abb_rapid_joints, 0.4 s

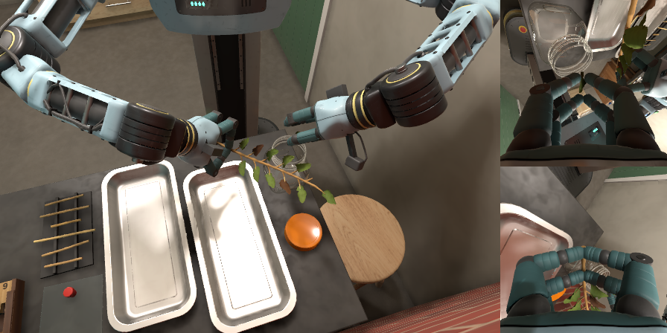R joints 76 29 -77 90 114 -85 -86, 405 -3 116, -43 44 -79, -67 43 60, 0, tips 19 -6 108, 19 6 108, -19 6 108, -19 -6 108. L joints 89 58 -88 102 -49 80 -30, 413 132 162, -31 -61 -73, 42 -78 46, 4, tips 19 9 130, 19 -11 131, -19 -7 130, -19 7 130. Torso joints 613. Base. Camera 771 31 635, -52 2 -86, 5 100 0
T_ROB_R: MoveAbsJ [76.1,29.4,-77.3,90.2,114.4,-85.3,-85.6], vmax, fine, tool0;
T_ROB_R: g_MoveTo 0.0;
T_ROB_R: Set_thumb [18.6,-5.7,108.2];
T_ROB_R: Set_index [18.6,5.6,108.2];
T_ROB_R: Set_middle [-18.6,5.7,108.0];
T_ROB_R: Set_ring [-18.6,-5.6,108.0];
T_ROB_L: MoveAbsJ [89.3,58.2,-88.4,101.7,-48.6,79.7,-30.1], vmax, fine, tool0;
T_ROB_L: g_MoveTo 3.9;
T_ROB_L: Set_thumb [18.6,8.8,130.5];
T_ROB_L: Set_index [18.6,-11.3,130.6];
T_ROB_L: Set_middle [-18.6,-6.6,130.4];
T_ROB_L: Set_ring [-18.6,6.5,130.4];
Set_torso [612.8];
Set_base [0.0,0.0,0.0];

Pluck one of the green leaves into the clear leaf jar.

T_ROB_R: Set_thumb [18.6,7.4,96.0];
T_ROB_R: Set_index [18.6,-13.2,88.0];
T_ROB_R: Set_middle [-18.6,-13.3,88.0];
T_ROB_R: Set_ring [-18.6,13.3,87.9];
T_ROB_L: MoveAbsJ [88.3,58.8,-88.8,103.5,-49.1,78.1,-30.0], vmax, fine, tool0;
T_ROB_L: g_MoveTo 13.4;
T_ROB_L: Set_thumb [18.6,15.0,130.7];
T_ROB_L: Set_index [18.6,-16.8,130.9];
T_ROB_L: Set_middle [-18.6,-12.1,130.7];
T_ROB_L: Set_ring [-18.6,12.1,130.7];
